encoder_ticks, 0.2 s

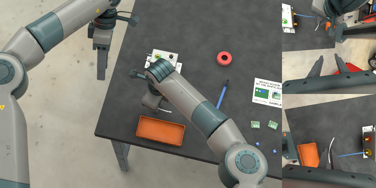R joints 84 -10 -91 54 -95 86 -19, 666 158 16, 0 1 -100, 99 -13 0, 13. L joints 106 35 -111 61 -59 108 -45, 645 340 194, -43 -6 -90, -85 -32 42, 49. Torso joints 695. Camera 248 29 1133, 36 16 -92, 39 -92 -1
3000,1933,1009,2658,968,3022,1837,13,3257,2442,785,2744,1372,3280,1536,49,695

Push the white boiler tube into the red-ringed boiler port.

2994,1930,1006,2651,964,3016,1834,13,3257,2442,784,2743,1372,3280,1536,49,695
